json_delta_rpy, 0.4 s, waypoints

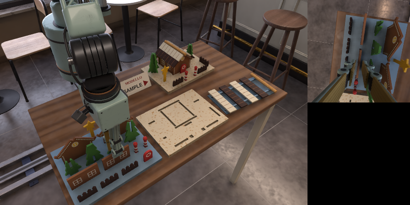R 861 -187 105, 0 0 -100, -100 -1 0, 22. Base. Camera 1289 -323 723, -59 40 -70, 57 82 -1

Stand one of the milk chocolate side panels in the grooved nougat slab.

{"arm": {"position": {"x": -1.3, "y": 0.4, "z": -38.6}, "rotation": {"roll": 0.1, "pitch": -0.4, "yaw": 0.0}}, "base": {"forward": 0.0, "left": -0.3, "turn_left": 0.0}}
